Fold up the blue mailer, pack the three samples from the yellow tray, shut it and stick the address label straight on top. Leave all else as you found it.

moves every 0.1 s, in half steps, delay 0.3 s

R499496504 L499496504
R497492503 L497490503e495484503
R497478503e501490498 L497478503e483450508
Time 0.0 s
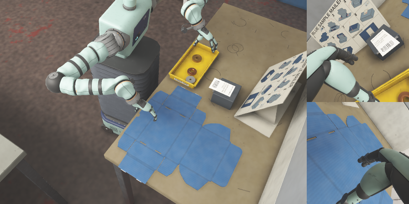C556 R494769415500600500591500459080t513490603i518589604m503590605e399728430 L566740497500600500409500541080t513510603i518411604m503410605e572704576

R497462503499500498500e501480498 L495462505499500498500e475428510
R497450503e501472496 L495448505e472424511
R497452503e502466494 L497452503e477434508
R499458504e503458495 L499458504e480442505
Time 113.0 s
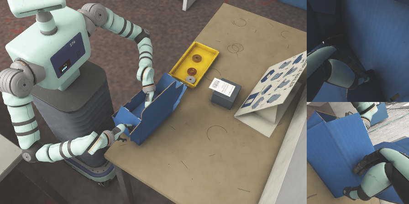C556 R475773391545588512554462575031t513514604i517556604m503561604e378767367 L510784428568567471550487586000t519469604i517458605m504464602e487755531

R503508505507502498500i501512502m500504502
R503508505514504493500t500498500i501516502m500507502
R505506505519504493500i501518502m500508502
R504504507520504493500i501520501
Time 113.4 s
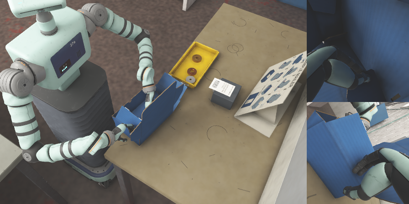C556 R476773390545588512554462576031t513515604i517556604m504561604e378767367 L510784427568567471549487586000t519469604i517458605m503464602e487755531

R506500510520504493500t500496500i501525500m499512501
R506500510519504493500t500499500m499509501
R506500510519502493500t500494500i500531499m499514501
R504504507517502492500t500498500i500519498m500503500
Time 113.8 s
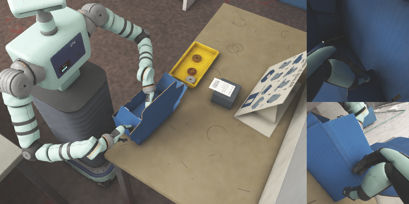C556 R476773391551583523553449568034t512513604i518557604m504563605e375770371 L510784427569567471549487586000t519469605i517458605m503464602e487755531

R502502507514500493500t500493500i500513497m500503499 Lt500463476i497527483m501507495
R502500509512498495500i500494501
R502500509511496497500t500493500i500491502m501506500
R502498509511496497500i500489502
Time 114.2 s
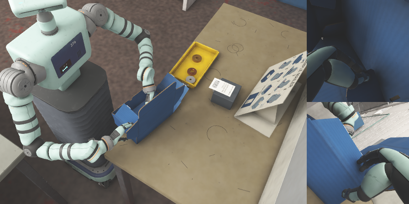C556 R477773393556576533550437559058t512509604i518586604m503574606e374772376 L510785427568567470550488586000t519468604i517458605m503463602e487755531

R502498509511496497500t500494500i500498501m501508500
R502498509509496498500m500507500
R500498506504498499500
Rm500500501
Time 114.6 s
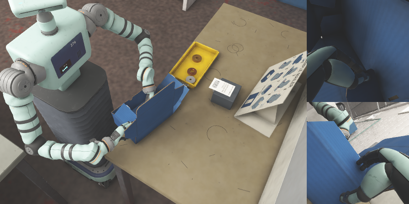C556 R477772395558570541547430554063t512502604i518580605m504577605e375774378 L510785427568567470550488586000t519467604i518458605m504463602e487755531

Rm500497500
Ri499500500 Lt499464477i497527482m501508494
Rm500497500
Rm500497500
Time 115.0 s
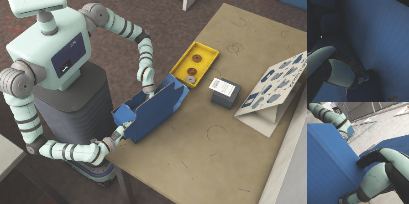C556 R478772396558568545545427551071t512498604i518580605m504584605e375774379 L510785427568567470550488586000t519467604i518458605m504463602e487755531

hold
Ri500499500m500497500
Ri500499501m500497501
Rm500497501
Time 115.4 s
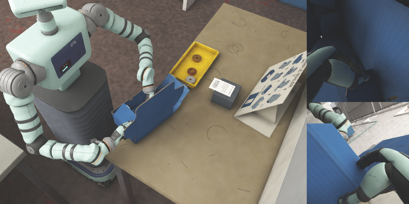C556 R478772396558568545545427551070t512498604i517580605m504582605e375774379 L510785427568567470550488586000t519467604i518458605m503463601e487755531

Ri501499501m500497501
hold
R501500504497504503500t500502501i500498500m500497500
R506502510489510510500t501507501m500498500
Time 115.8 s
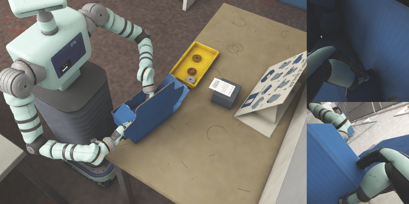C556 R478772396558568545545427551069t512498604i517580606m504581605e375774379 L510785427568567470550488586000t519467604i518458605m503463601e487755531

R509504513484514514500t501517501i500492501m500496500
R510508511481516516500t502531497i499483500m500491499
R508510508479512517500t502530495i499481499m500490499
R508512508479508515500t502523495i499485499
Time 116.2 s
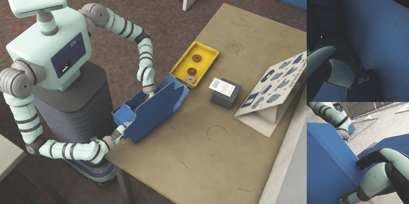C556 R478773397557571541549430552066t512500605i518578606m504579605e375774379 L510785427568567470550488586000t519467604i518458605m503463601e487755531

R508514508482504512500t502521495i500483498m500491499
R507512506490502508500t501514497i500487499m500494500
Rt501508498i500492499m500497500 Lt498464477
Rt501502500i500497500m500499501
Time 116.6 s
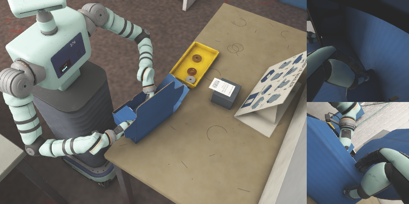C556 R480775398552582525561444556044t512514605i517572606m504571605e376773377 L510785427568567470550487586000t519467604i517458605m503463601e487755531

hold
Ri500497500m500500501
Rt501502500i500498500m500500501
Rt501500500i500499500m500501501 L498498501500500506500
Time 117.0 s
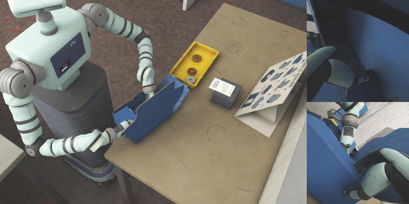C556 R480775398551584522563447557044t512513604i517571605m504569604e376772376 L510785427568567470550488586000t519467604i517458605m503463601e487755531

L497496512507500520500
Rt501500500i500499500 L499496520513502528500
Rt501499500i500499500 L502496525515504531500
L504494530516508527500
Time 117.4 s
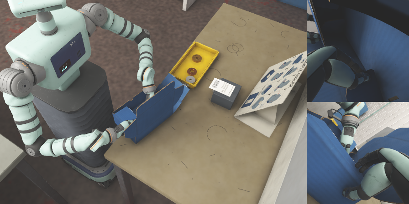C556 R480775398550584521563448557046t512512605i517571605m503570604e376772376 L510785427567568471550488586000t519467604i517458605m503463601e488755531

Ri500499500 L508496531512514518500
L514496533506518510500
L518496534501522504500
L518498532495522497500
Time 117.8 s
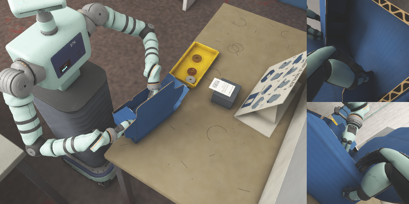C556 R480775398550584521563448558049t513510605i517573605m503572605e376772376 L510785433551583477555489583000t518467604i517458605m503463601e494745533

Rm500498500 L519502528489522489500m501511494
L517504521487520486500
L511504511
L505502503499502498500
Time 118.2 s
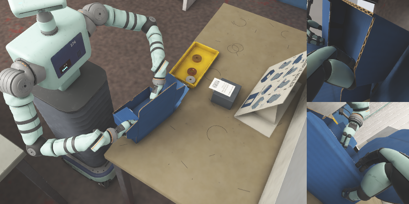C556 R480776398550584521563448558050t513510605i517573605m503573605e377773376 L513784439545584470567490573000t516468604i518459605m503461602e496740538

hold
Lt502463477i497525484
hold
hold
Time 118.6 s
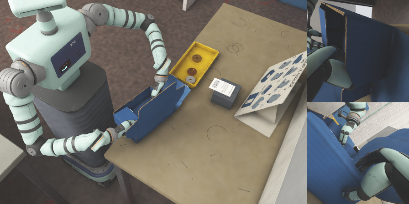C556 R480776398550584521563449558050t513510605i517573605m503573605e377773376 L515784442547579461573490567000t516468604i518459605m504460602e494740542

L504500499511498511500
L504498499523496521500t503462476m501512492
L505498497527494524500
L505498495528494526500
L505498497528496526500
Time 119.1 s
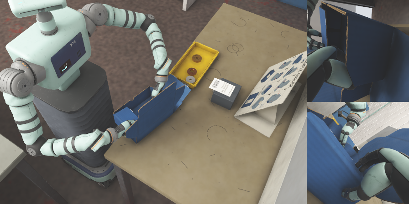C556 R480776398550584521563449558050t513510605i517573605m503573605e377773376 L515784442544582464574490567000t516469604i518460605m504461602e495739541

L505498497525496523500
L504498499517496515500
Lt505462476
hold
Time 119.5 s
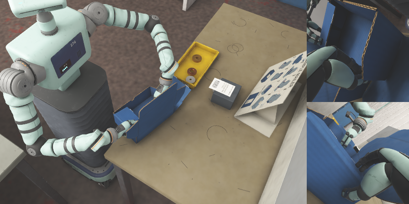C556 R480776398550584521563449558050t513510605i517573605m503573605e377773376 L515784442528594483573490567000t515469605i518460604m503461602e501733532

hold
L503502505488504505500
L504502509474510512500
L505504512469510515500
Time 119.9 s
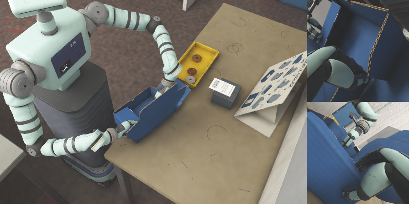C556 R480776398550584521563449558050t513510605i517573605m503573605e377773376 L515784441522597490573490567000t515469605i518460604m503461602e503731528

L504504509470510513500
L502504507468506502500t506462476m501513492
L498504506470500490500
L497504505472496482500
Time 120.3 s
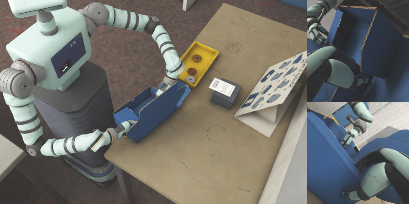C556 R480776398550584521563449558050t513510605i517573605m503573605e377773376 L516784442516596476577503564000t516469605i518460605m503460602e500736532

L497504505475492479500m501515490
L496502501488490476500
L495502497503490474500
L493500496509488475500
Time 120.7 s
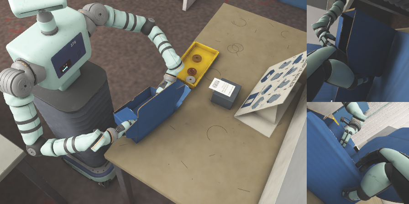C556 R480776398549584521563449558050t513510605i517573605m503573605e377773376 L516784443517588455579515559000t516468604i518459605m504459603e494743538

L493498496507488475500
L493498496501492473500t506463477m501516489
L494500498494494476500
L495502503487498478500
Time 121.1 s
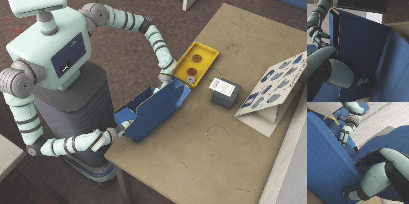C556 R481776398549584521563449558050t513510605i517573605m503573605e377773376 L515785442538580453577502564000t516468604i518459605m504459604e491744543

L497502503483500479500
L499500504487500486500
hold
hold
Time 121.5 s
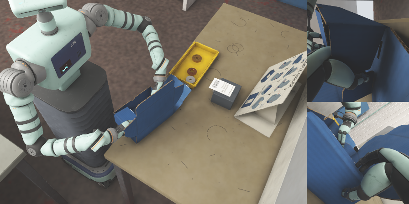C556 R481776398549584521563449558050t513510605i517573605m503573605e377773376 L515785442553570453573490568000t518468604i518459605m504460604e488746546

Rt500494500i501500500m500501500 Lm501515488
Rm500502500
hold
hold
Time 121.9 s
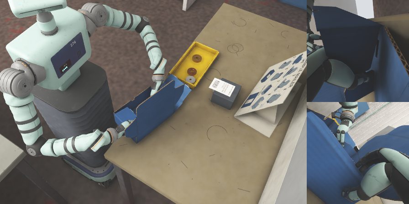C556 R480776398549584521563449558050t513510605i517573605m503573605e377773376 L515785442557565449573489568000t518468604i518459605m504460604e486747547

Ri501499501 L498500501495500497500
L498500501493500496500
Rm500499500 Lm501516487
Ri500498500 L499502502
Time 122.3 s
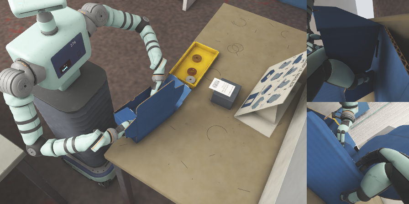C556 R480776398549584521564449558057t513505605i518575605m503574605e377773376 L515785442557565449573489568000t518468604i518459605m504460603e486747547

Ri500497500
R499498502 L499498502500500500500
hold
Lt505463477i498524485
Ri500497500
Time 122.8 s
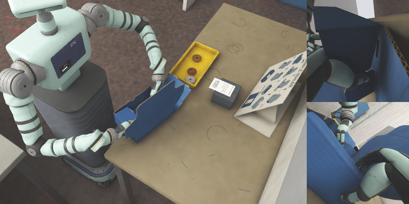C556 R480776398549584521564449558057t513505605i518575605m503574605e377773376 L515785442557564449573490568000t518468604i518459605m504461603e486748547

hold
hold
L498498501495500497500
Ri501497500 L499498502491498494500
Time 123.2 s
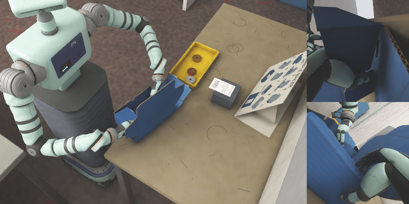C556 R481776398549585521564449558057t513505605i518575605m503574605e377773376 L515785442557565449573489568000t518468604i517459605m504461603e486747547

L499498504492498492500i498523485m501516486
Rt500502500i501498500m500498500 L499498504492498490500
R501502504493500502500t500504500i500496500m500499500
R502508507486502505500t500507500i500494500m500497500
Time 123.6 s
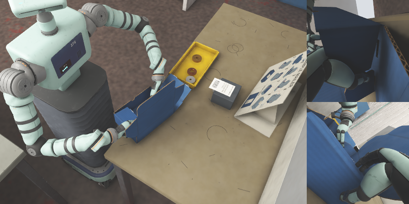C556 R481776398549585521563449558056t513505605i518574605m503574605e377772376 L515785442558563448572490568000t518468604i517460605m504461603e485748548

R502510509480504507500
R502512507472504511500
R502518507467504514500
R503524505467504514500i501494501
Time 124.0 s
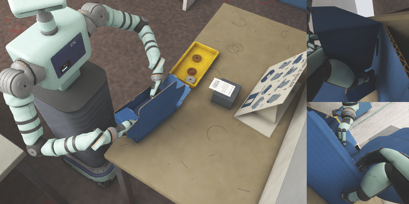C556 R481777398548586517564452560053t513508605i517575605m503574605e378772376 L515784442560560448571488569000t518469604i517460604m504461603e484749548

R501528502470504513500
R500532500472504513500
R501538498472504513500m502496501e511506513
R502542499471504515500
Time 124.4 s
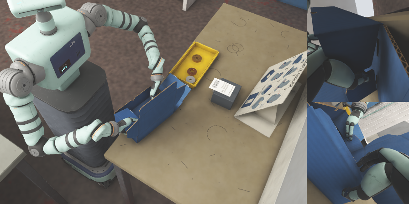C556 R481777399544590498569468565052t513511605i516577604m502575604e381771375 L515784442561560448571488569000t518469604i517460604m504461602e484749548

R503544497477502515500t500502500i504486501m503493501 Lt505463477i498523486m501517486
Rt500503500i505484502m504492502 L501502502496500499500
R507500498501500502500t500502500i504484502m503492502 L506502500500500500500
Rt500498500i504486502m503493502
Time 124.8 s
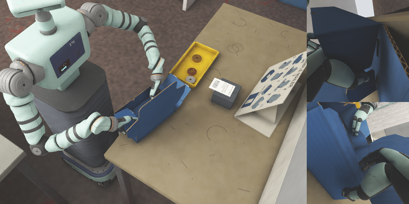C556 R480777399543588482571479567055t513512605i513582603m499577604e382772377 L515784442561560447571488569000t518469604i517460604m504461602e484749548

Rt500494500i502493501m503498500 L504500499
Rt500493500i502499500
hold
R498502499
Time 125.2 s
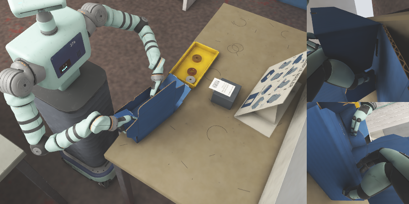C556 R480776399545588483571477567046t513513605i515574605m501571605e381773377 L515785442560561448572488569000t519469604i517460605m504461602e485749548

Ri502496501
Ri503495501
R498500499504498499500i503494501
R501498498518496494500
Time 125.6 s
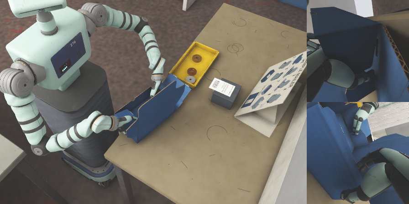C556 R480777399543588481571479567055t513507605i515576605m503573605e382772377 L515785442560561448572488569000t519469604i517460605m504461602e485749548

R501496498529494491500t500499500i503495500m500501500
R499496496532492490500
R499494496532492490500t500497500i502500500m500503500e482500497
R499492496532492488500i501502500 Li498522486m501517485
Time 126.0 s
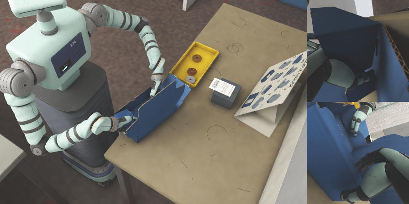C556 R481776399544588485571476567054t513506605i517574605m503573605e381772376 L515785442560561448572488569000t519469604i517460605m504461602e485749548

R499492498533492486500t500496500i500504501m500503501 L500500500495500497500
R497490495531492483500i500504500m500502500
R495490495529494483500i499504500m500502500
R493490494530494481500i499503500
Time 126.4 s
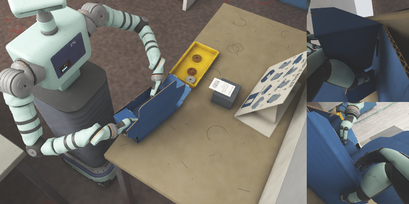C556 R481775399552585511563453561057t513504605i520572605m503575605e377772375 L515785442560561448572488569000t519469604i517460605m504461602e485749548

R493490494528494479500t500499500i499503500
R492492492527496478500 L499500502495500497500
R493492494522498481500
Ri500499500
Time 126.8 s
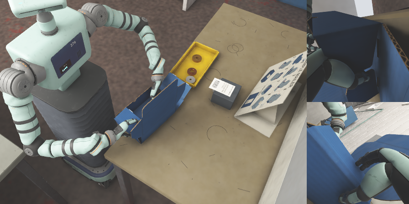C556 R481773398561572532553432551063t513501605i519578606m503577605e373773377 L516785442561560448571488569000t520468604i517460605m504462602e484749548

R500498500503498497500 Lt502464478i498523486
hold
R499498502500500500500i500499500
hold
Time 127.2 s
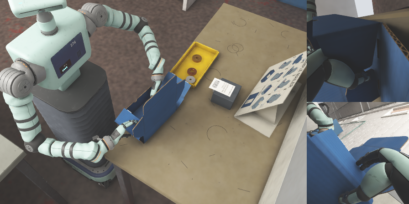C556 R480772397569559543543420541065t513501605i518580606m503578605e372776382 L516785442561559447571488569000t520468604i517459605m504462601e484749548

Ri500498500
hold
hold
R506496508492492506500i500499499
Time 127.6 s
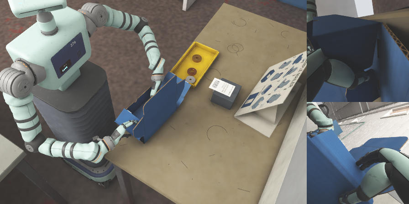C556 R480772397568558544542419541065t513500605i518579605m503578605e372776382 L516785442561559448571488569000t520468604i517459605m504462601e484749548

R515494514486486515500
R517496515483486518500t500505500i500497500m500498500
R516498517481490518500t500507500i500496501m500497500
R515498521478494519500t500508500i500495501m500496500e533478469
R513498520479498517500t501507500i500495501m500496500
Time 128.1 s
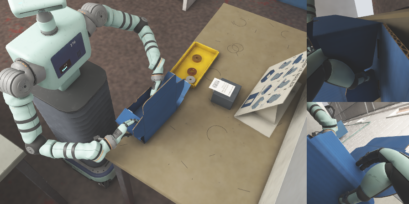C556 R481771399563564544544424547064t513500605i518577605m503578605e375773378 L516785442561559448571488569000t520468604i517459605m504462601e484749548

R507498512487500511500t501507500i500495500
Rm500497500
Rt501504500 Lt501465479i498524485
Rt501502500i500498500
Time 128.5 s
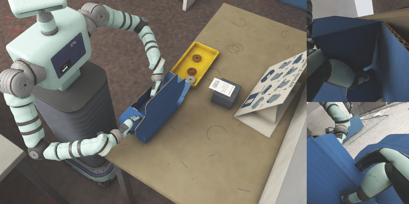C556 R485772402551578536551439560056t512505604i518574606m503574605e382769371 L516785442561559448571488569000t520467604i517459605m504462601e484749548

Ri500499500
Rt501501500
R499498502498500499500t500501500i500501500m500501500
R501502502493498504500t500501500i500501500m500501500
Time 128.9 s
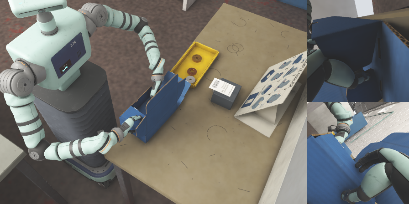C556 R485772402550579535552441561052t512506604i518572605m503571605e383768370 L516785442561559447571488569000t520467604i517459605m504462601e484749548

R501506502487498509500t500499500
R501506502482498512500t501502500i500499500m500499500
R499508502483500510500m500499500
R499508504483500508500t501501500
R499508502483500508500t500502500m500498500
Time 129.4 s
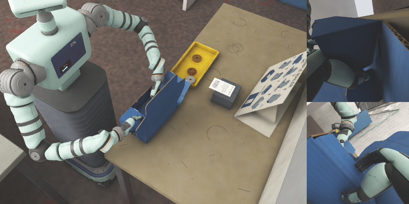C556 R485774403546584530554447566054t512506604i518573605m503572605e384767368 L516785442561559447571488569000t520467604i517459605m504462601e484749548

R499508502484502506500t500506500i500496500
R498508501484502504500t500508500i500495500m500498500
R497508503485502502500t500507500i500495500m500497500 Lt500466479
R497508503484504500500t500499500i501500500
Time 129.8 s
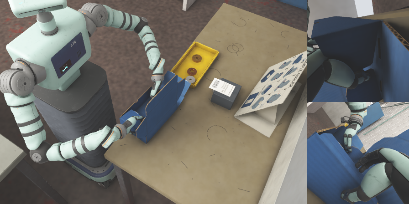C556 R485776402540590519557459571051t513508604i517572605m503571605e387764365 L516785442561559448571488569000t520467604i517459605m504462601e484749548

R498510501484504498500t501504500i500496500
R498510501484504498500t501506500
R496508501482504499500i500495500m500498500
R496510501480502499500t500506499i500495500m500497500
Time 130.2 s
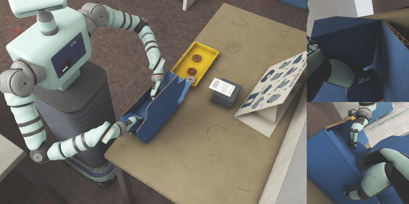C556 R485778402540591507559469574044t512512604i518570605m503568605e387763365 L516785442561559448571488569000t520467604i517459605m504462601e484749548

R496510501479502501500t500505499i500494499
R496510501479502501500t500505499i500494499m500497499
R496508501481502501500t501505500i500495500m500497500
R496504501487502501500t501505499i500495500m500497499 Lt499466480m501517485
